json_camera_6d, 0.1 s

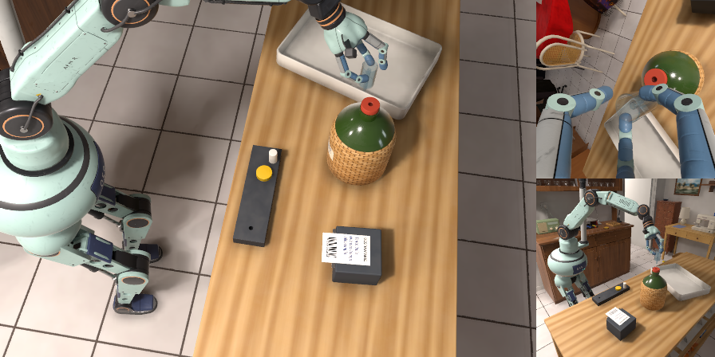R 230 -247 1303, 62 55 56, -71 9 70, 37, tips 0 -26 146, 24 14 146, -23 13 147. Base. Camera 1381, 0 -49 -87
{"arm": {"position": [0.230, -0.247, 1.303], "rotation": [-0.335, 0.831, -0.443, -0.712, 0.085, 0.697], "gripper": 0.037, "thumb": [0.000, -0.026, 0.146], "index": [0.024, 0.014, 0.146], "middle": [-0.023, 0.013, 0.147]}, "base": [0.000, 0.000, 0.000]}

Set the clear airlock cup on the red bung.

{"arm": {"position": [0.238, -0.233, 1.299], "rotation": [-0.335, 0.832, -0.443, -0.708, 0.087, 0.701], "gripper": 0.023, "thumb": [0.000, -0.026, 0.146], "index": [0.016, 0.013, 0.144], "middle": [-0.016, 0.012, 0.144]}, "base": [0.000, 0.000, 0.000]}
